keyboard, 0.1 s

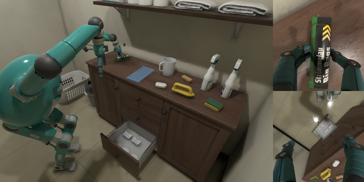R -193 398 774, 0 100 0, -11 0 99, 126, tips 0 -75 146, 12 74 147, -12 74 147. L -138 624 1460, 32 92 24, 40 9 -91, 43, tips 0 35 145, 12 -26 146, -12 -24 147. Camera 1359, 0 58 81, 100 -1 0

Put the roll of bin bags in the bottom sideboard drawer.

L> a1 r12 s13 e2 x15
